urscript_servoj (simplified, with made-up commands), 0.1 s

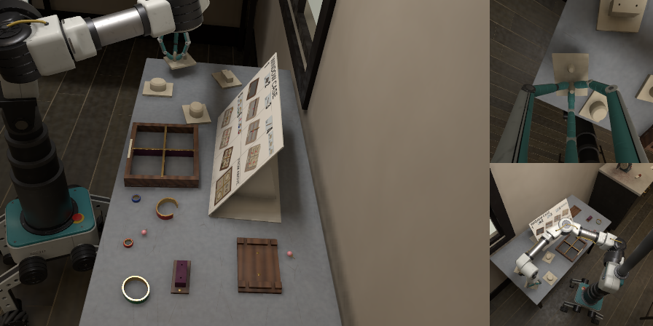R joints 106 0 -103 72 -76 81 3, 520 176 893, 0 0 -100, -38 -92 0, 11, tips 0 -12 199, 11 6 199, -10 6 200. Torso joints 280. Base. Camera 124 -1174 1707, 36 64 -68, 92 -38 12
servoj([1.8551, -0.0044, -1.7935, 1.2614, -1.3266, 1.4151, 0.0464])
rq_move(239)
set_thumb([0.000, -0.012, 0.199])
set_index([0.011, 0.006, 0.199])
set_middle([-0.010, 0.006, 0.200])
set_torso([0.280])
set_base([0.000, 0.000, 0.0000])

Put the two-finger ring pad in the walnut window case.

servoj([1.8938, 0.1479, -1.7694, 1.4433, -1.3260, 1.4376, -0.0413])
rq_move(255)
set_thumb([0.000, -0.006, 0.197])
set_index([0.003, 0.002, 0.196])
set_middle([-0.003, 0.001, 0.197])
